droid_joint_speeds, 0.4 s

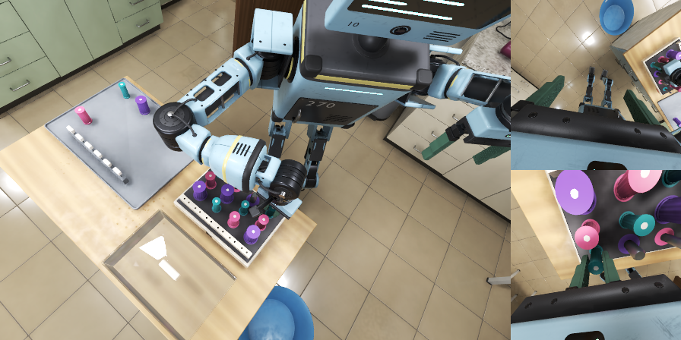R joints 101 46 -78 115 85 -97 106, 442 -199 966, 1 0 -100, -61 -79 -1, 23. L joints 144 28 -77 91 -59 115 -107, 412 129 1285, 0 0 -100, 0 -100 0, 110. Torso joints 446. Base. Camera 695 -343 1692, -46 11 -88, -1 99 13

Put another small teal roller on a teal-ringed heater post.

[0.01, 0.00, 0.00, 0.00, 0.01, -0.01, 0.00, 0.89, 0.00, 0.00, 0.00, 0.00, 0.00, 0.00, 0.00, 0.00, 0.000, 0.000, 0.000, 0.000]
